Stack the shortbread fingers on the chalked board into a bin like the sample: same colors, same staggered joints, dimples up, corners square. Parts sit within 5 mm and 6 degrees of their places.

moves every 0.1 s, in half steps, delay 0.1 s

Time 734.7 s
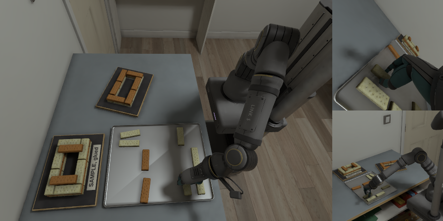C557 R526654280498600500401498490010t512524604i513556605m505537558e576571352

hold
hold
Rt501507498m500500498
hold
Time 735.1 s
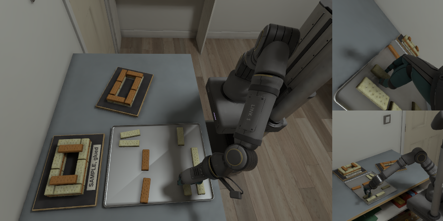C557 R526654280498600500401498490010t513524604i513556605m505536556e576571352

R499494503
R499486503m500501498
R497476503
R491464513499494498500
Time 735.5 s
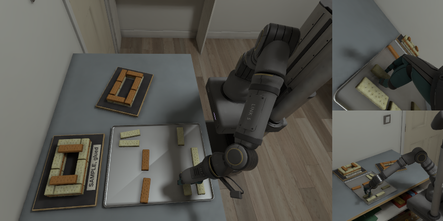C557 R526653281498600500401498490010t513524604i513556605m505537553e576571352

R477450531499486494500
R457440555502476490500
R437436579503466488500
R422442598503456488500
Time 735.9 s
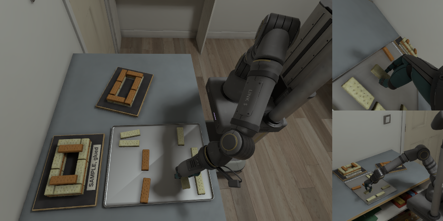C557 R522645286501600500402502482010t513524604i513556605m505538553e576567357

R413450608503452488500
R409458612504448489500
R408464615503448492500
R407470618502446495500
